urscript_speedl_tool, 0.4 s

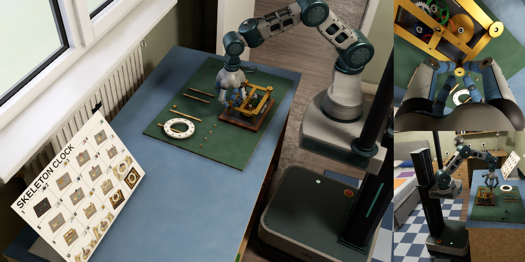R 128 1027 1234, 0 100 0, -59 0 -81, 32, tips 0 -25 158, 25 0 158, 0 25 157, -25 0 158. Base. Camera 1139, 0 70 72, 100 0 0

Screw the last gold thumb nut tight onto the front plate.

speedl(in_tool([0.000, -0.001, -0.001, -0.01, 0.00, -2.06]), a=5)
rq_move(204)
set_thumb([0.000, 0.000, 0.000])
set_index([0.000, 0.000, 0.000])
set_middle([0.000, 0.000, 0.000])
set_ring([0.000, 0.000, 0.000])
set_base([0.000, 0.000, 0.000])
